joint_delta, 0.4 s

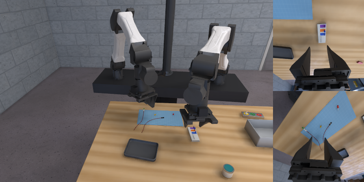R joints 32 25 98 53 90 77, 358 -66 73, 6 4 -100, 70 71 7, 40. L joints 23 48 59 65 95 33, 483 114 72, 15 3 -99, -18 98 1, 55. Camera 1057 -3 535, -86 -16 -49, -17 99 -2

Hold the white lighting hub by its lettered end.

R510503532462500534474 L488500564448498483497
